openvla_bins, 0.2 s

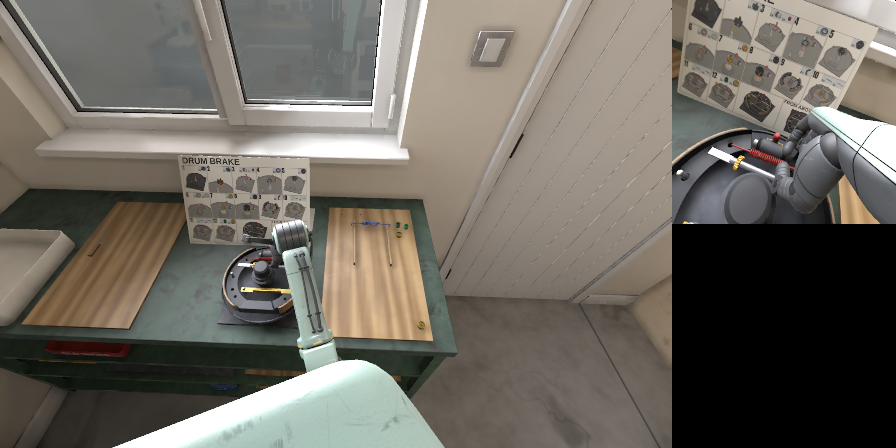R -178 105 885, -31 70 64, 9 -65 75, 5, tips 23 40 129, 24 75 132, 8 54 76, -13 52 68. Base. Head 70 48. Camera 804, 0 -67 -74

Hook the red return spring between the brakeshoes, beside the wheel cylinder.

130 127 126 133 134 120 11 127 128 128 127 126 127 128 127 131 128 127 130 128 128 128 128 128
